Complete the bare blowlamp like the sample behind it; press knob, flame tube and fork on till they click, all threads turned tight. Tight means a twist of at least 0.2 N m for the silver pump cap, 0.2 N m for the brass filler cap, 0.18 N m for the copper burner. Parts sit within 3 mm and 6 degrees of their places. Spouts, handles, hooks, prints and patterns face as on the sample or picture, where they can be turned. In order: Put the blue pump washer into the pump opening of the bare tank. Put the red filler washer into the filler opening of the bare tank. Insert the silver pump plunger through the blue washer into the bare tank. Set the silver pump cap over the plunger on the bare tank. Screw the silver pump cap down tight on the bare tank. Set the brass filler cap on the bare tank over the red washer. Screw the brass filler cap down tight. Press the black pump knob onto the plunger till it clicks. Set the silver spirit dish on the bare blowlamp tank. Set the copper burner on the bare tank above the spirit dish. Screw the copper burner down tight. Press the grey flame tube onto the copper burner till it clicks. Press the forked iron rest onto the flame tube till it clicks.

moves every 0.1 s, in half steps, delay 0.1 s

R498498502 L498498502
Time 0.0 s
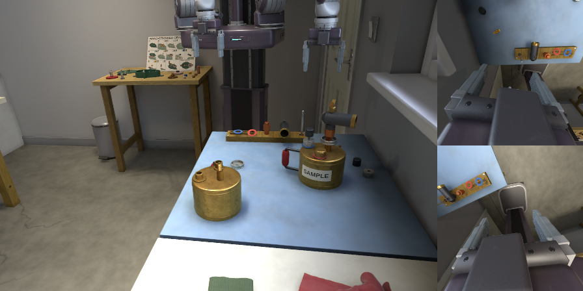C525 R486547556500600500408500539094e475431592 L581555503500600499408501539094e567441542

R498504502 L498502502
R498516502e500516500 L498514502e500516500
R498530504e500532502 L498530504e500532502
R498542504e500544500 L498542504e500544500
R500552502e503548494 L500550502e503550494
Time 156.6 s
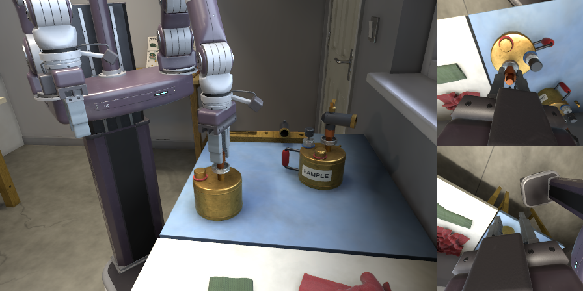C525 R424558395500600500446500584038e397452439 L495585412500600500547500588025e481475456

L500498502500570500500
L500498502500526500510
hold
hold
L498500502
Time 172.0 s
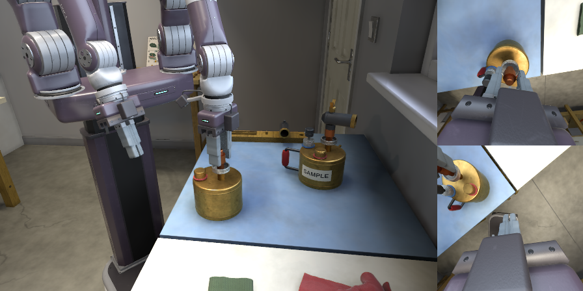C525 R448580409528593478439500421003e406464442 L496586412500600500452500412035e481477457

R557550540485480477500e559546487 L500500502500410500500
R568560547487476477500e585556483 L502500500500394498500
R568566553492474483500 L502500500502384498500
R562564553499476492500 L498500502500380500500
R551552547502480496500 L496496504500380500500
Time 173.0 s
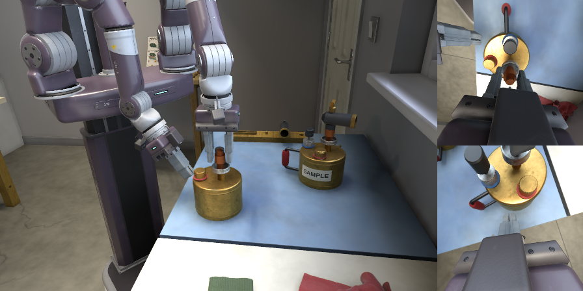C525 R473605428553583482468500405003e431489442 L495586412500600500599500484035e480477457

hold
L498498502500504500500
L498498502500540500500
L498500502500588500500
L498500502500614500500
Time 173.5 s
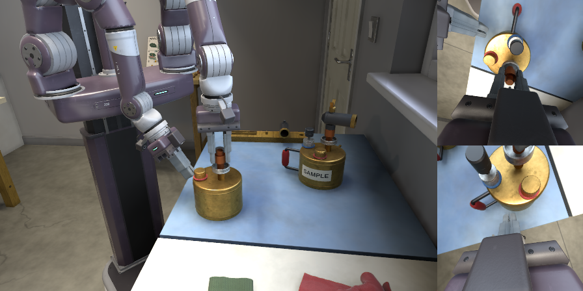C525 R474606428553583483469500405003e431489442 L496586412500600500600500498025e480477457

L498502502500620500500
L498502502500620502500
L498502502500620502500
L498502502500620502500
L498502502500620502500
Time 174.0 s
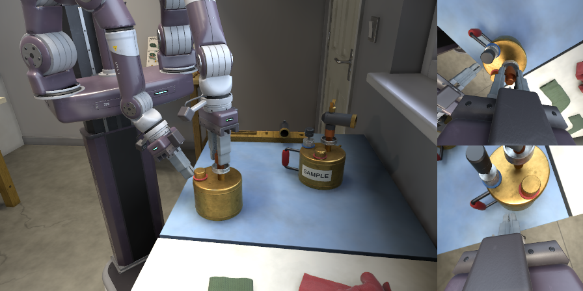C525 R474606428553583483469500405003e431489442 L496586412501600500543500410025e480477457

L498502502500618502500
L498502502500620502500
L498502502500620502500
L498502502500620502500
L498502502502620502500
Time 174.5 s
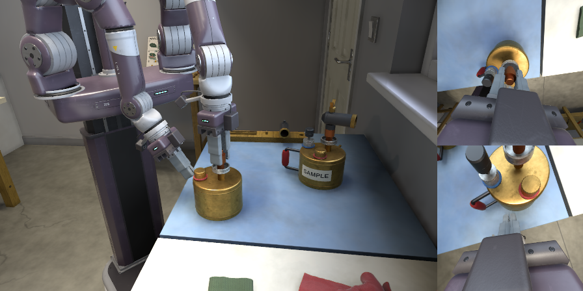C525 R474606428553583483469500405003e431489442 L496586412501600499438500422025e480477457

L498502502502620502500
L498502502502620502500
L498502502502622502500
L498502502502620502500
L498502502502620502500
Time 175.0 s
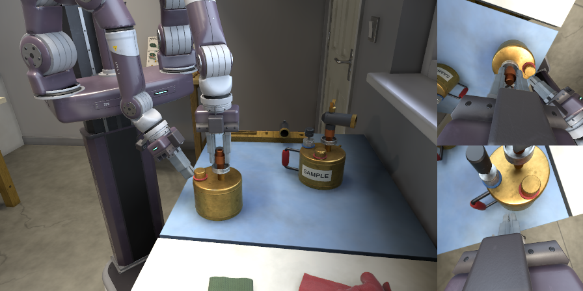C525 R474606428553583483469500405003e431489442 L496586412501600499402501522025e480477457

L498502502502620502500
L498502502502620502500
L498502502502620502500
L498502502502618500500
L498502502502620500500
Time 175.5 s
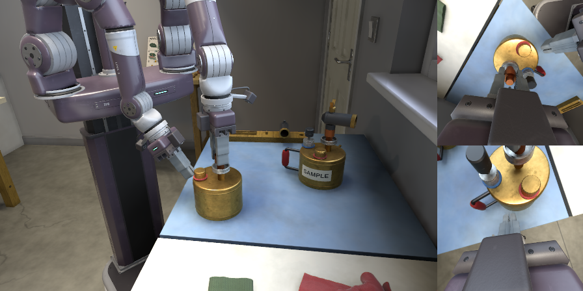C525 R474606428553583483469500405003e431489442 L495586412500600499477501597025e481477457

L498500502502620500500
L498500502502620500500
L498498502502618500500
L498498502500578500500
L498498502500532500510
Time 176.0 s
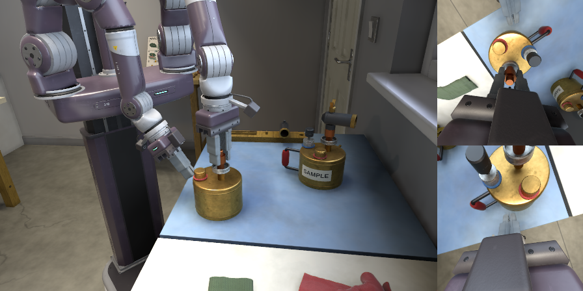C525 R474606428553583483469500405003e431489442 L496587412500600500577500564025e480477457

hold
hold
hold
L500498500
hold
hold
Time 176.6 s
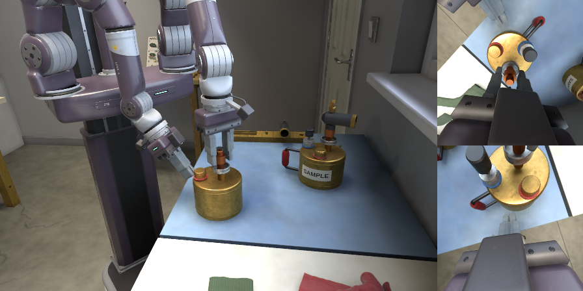C525 R474606428553583483469500405003e431489442 L496586412500600500585500552035e480477457

L498498502
hold
hold
R502498502
hold
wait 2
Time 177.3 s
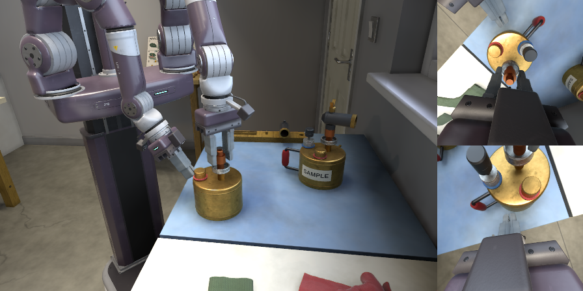C525 R474606428553583483469500405003e431489443 L496586412500600500585500552035e480477457

L498498502502456500500
L498498502502410500500
L498498500500392498500
L500498500500390498500
L498498502500390500500
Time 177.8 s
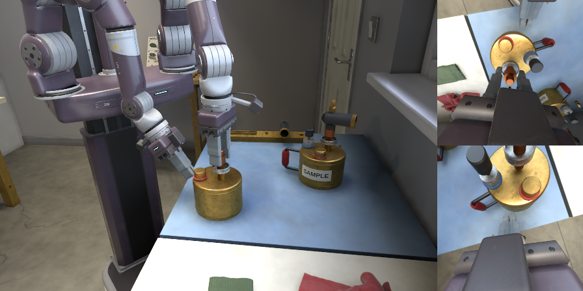C525 R474606428553583483469500405003e431489443 L495586412500600500538500593035e480477457

L498498502500392500500
L498498502500390500500
L498500502502392500500
L498500502502390500500
L500498500500390498500
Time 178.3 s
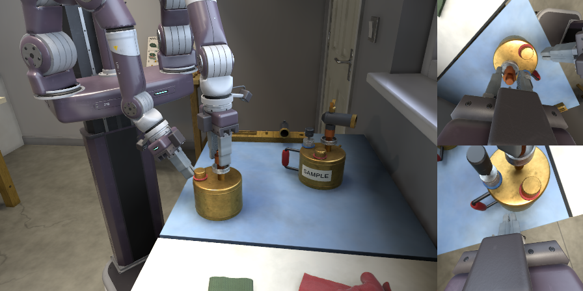C525 R474606428553583483469500405003e431489443 L495587412500600500441499581035e481477457

L500498500500392498500
L498498502500390500500
L498498502500390500500
L498498502502392500500
L498498502502392500500
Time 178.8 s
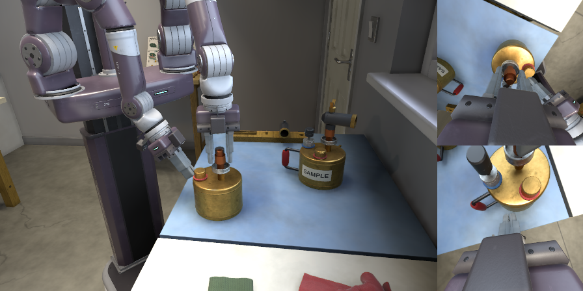C525 R474606428553583483469500405003e431489443 L496586412500600500400500492035e481477457

L498498500500398500492
L498498500500436500500
L498498502500476500492
hold
L498498502500508500500
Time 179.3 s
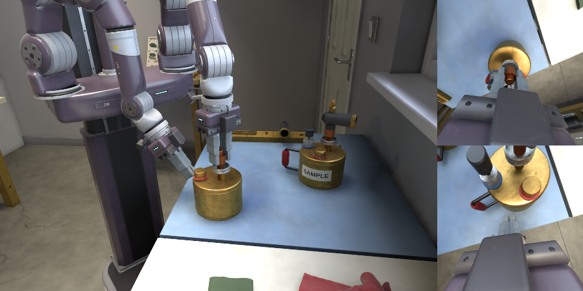C525 R474606428553583483469500405003e431489443 L495586412500600500422500437025e481477457

R504498498 L498500502500546500500
R509498493500502500500 L498502502498588500492
R511500493 L498502502498608500500
R509498495 L498504502498608500500
R506498495 L498504502498610502500
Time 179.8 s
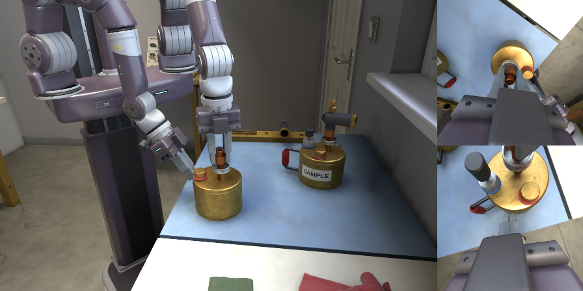C525 R476606427553583483468501405003e431489442 L495586412500600500400500496025e480477457

R506498495 L498504502498612502500
R508498495498502498500 L498504502498612502500
L498504502500602502500
R508498495 L498504502500564502500
L498504502500524502500
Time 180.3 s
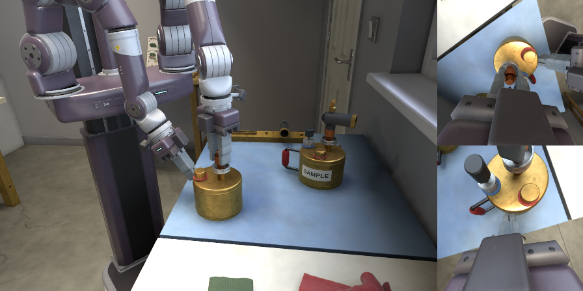C525 R476606426553583482468500405002e432490442 L496586412501600500435500576025e480478457

hold
hold
L498504502500502502500
L498506502500514502500
L498506502500526502500
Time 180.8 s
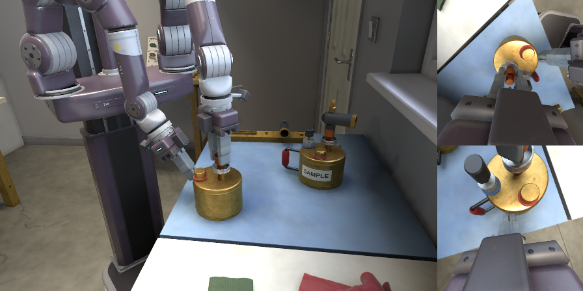C525 R476606426552583482468500405002e432490442 L496586412501600500446500584025e480478457

L498508502500534502500
L498508502500534502500
L498508502500534502500
L498508502500534502500
L498508502500536502500
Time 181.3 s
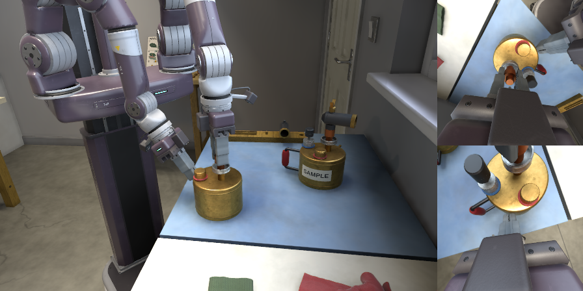C525 R476606426552583482468500405002e432490442 L496586412501600500474500596025e480478456

L498510502500536502500
L498508502500534502500
L498508502500534502500
L498508502500536502500
L498510502500536502500
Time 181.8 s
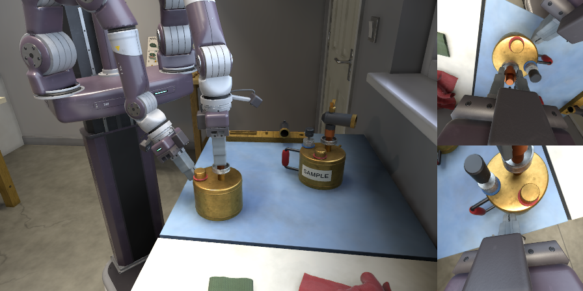C525 R476606426552583482468500405002e432490442 L496586412501600500506500600025e480478457

L498508502500536502500
L498508502500538502500
L498508504502538502500
L497508506502536502500
L497508506502524502500
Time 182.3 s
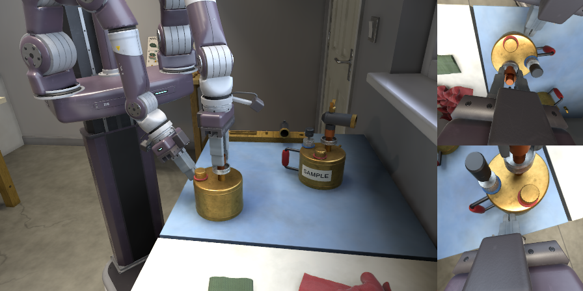C525 R477606426553583482468500405002e432490442 L496587412500600499536500593025e481478456

hold
hold
R496498502 L499504506502504500490
R489494505500502500500 L499502506502504500510
R483480506503502508500
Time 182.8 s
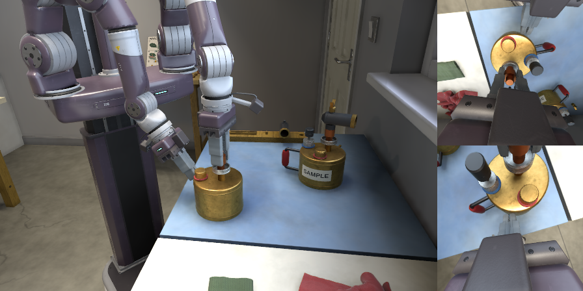C525 R476606426553583482467500405003e432490442 L496587412500600500543500590025e481478456

R478466500506502517500 L499498506
R465454490512506537500 L498480504
R446448484520510556527e490428485 L498464502e499492506
R433446479525514562500 L501450508500498500500
R429448476525514560500 L508444515500492500500
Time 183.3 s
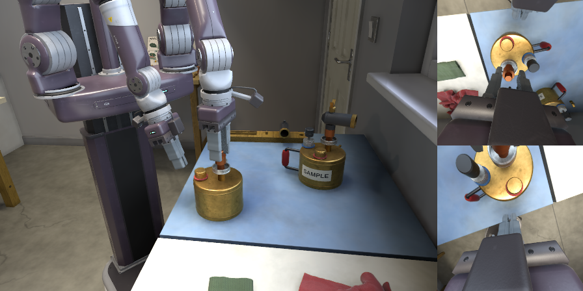C525 R467595424524597490462500407020e428477441 L496582412500600501544499590035e480476458

R424444470517504540500 L521456540500474500500
R422438464506492519500 L533476563500456500500
R417434461501486508500 L539492576500440500500
R417432459498484504500 L539502578502432500489
R419434459498486502500 L540508574502430500500
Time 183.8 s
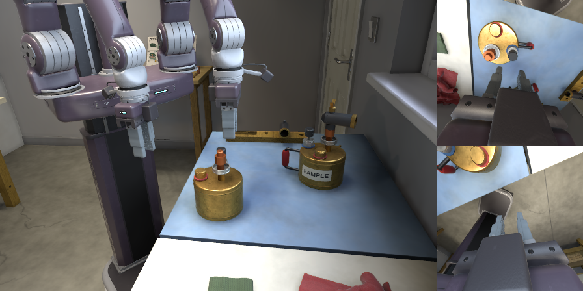C525 R447579415501600500465501406030e417464437 L503575426499600500508500600035e482467469

R421434456498488502500 L542512574502428500500
R423438460500490502500 L542512574502426498500
R428440464 L540512574502428498500
R436448469498500504500 L539510576502428500500
R449460475498506504500 L539510576502428500500
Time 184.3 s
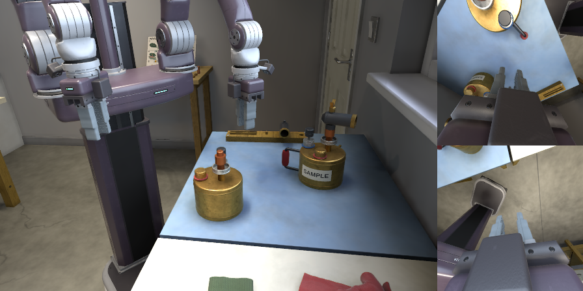C525 R427562404502600500472501404030e399454441 L515578446499600500445500583024e488464478

R466472484498508502500 L540510574502428500500
R479482490498508502500 L542510574502426498500
R490492497 L542512574502426498500
L540512574502428500500
R498498500500500500500 L540512574502428500500
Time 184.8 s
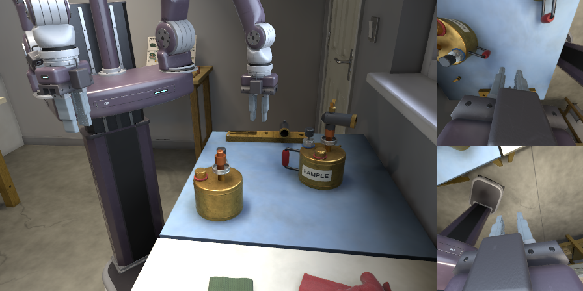C525 R421557401500600500467500405030e394452445 L526581465499600499405499530024e495464487

L541510576502426498500
L541510576502426500500
L540510574502428500500
L542512574502428500500
L540512574502428500500
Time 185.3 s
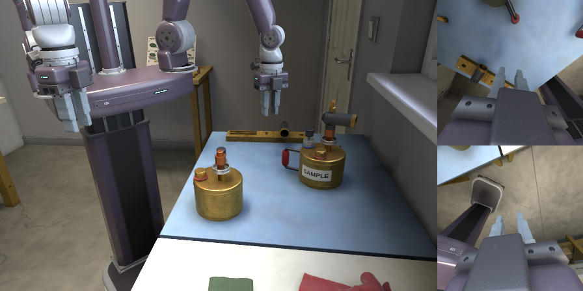C525 R421557401500600500467500405030e394452444 L537584485499600499407499464024e503466497

L540510574504428498500
L540510574504428498500
R498500500 L542512572502428500500
L540514572502428500500
L540522572502436500500
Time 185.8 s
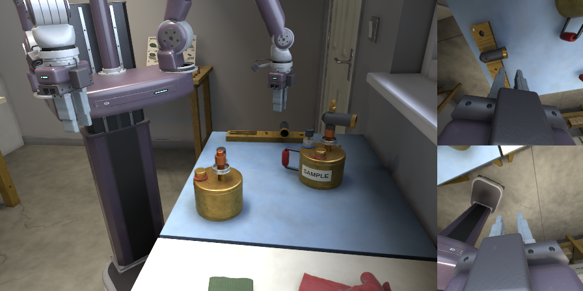C525 R421557401500600500467500405030e394452444 L548587505499600499449499414024e511470508

L538530568502448498500
L528536549502466498500
L515536528502484498500
L505528511
L498516502
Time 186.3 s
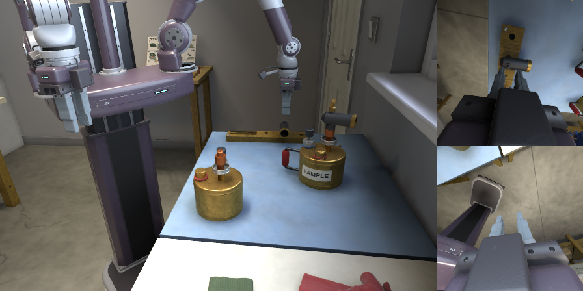C525 R421557401500600500467500405030e394452444 L556596518500600499480499402024e519478516

hold
L498500500500500500500
hold
hold
hold
hold
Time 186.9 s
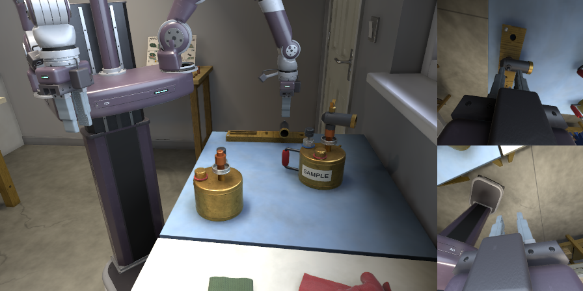C525 R421557401500600500467500405030e394452444 L556597518500600499480499402024e520480516

L498498498
R496500498 L496498498
L496498498
hold
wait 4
L496514504500498500500
